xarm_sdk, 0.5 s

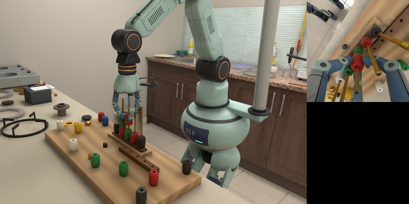R 448 -2 143, -3 0 -100, 99 14 -3, 23, tips 0 -21 147, 17 10 146, -16 9 147. Base. Camera 908 625 450, -64 -70 -31, -74 67 4
arm.set_servo_cartesian([447.9, -2.5, 142.6, -178.3, -0.4, 98.0])
arm.set_gripper_position(139)
arm.move_thumb(0.0, -20.6, 146.7)
arm.move_index(17.4, 9.8, 146.0)
arm.move_middle(-16.0, 8.6, 146.8)
base.move(0.0, 0.0, 0.0)

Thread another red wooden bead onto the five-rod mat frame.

arm.set_servo_cartesian([456.6, 0.3, 218.8, -178.4, -0.4, 97.7])
arm.set_gripper_position(251)
arm.move_thumb(0.0, -29.6, 146.3)
arm.move_index(24.6, 14.3, 146.9)
arm.move_middle(-25.8, 14.3, 146.3)
base.move(-0.1, 0.0, 0.0)
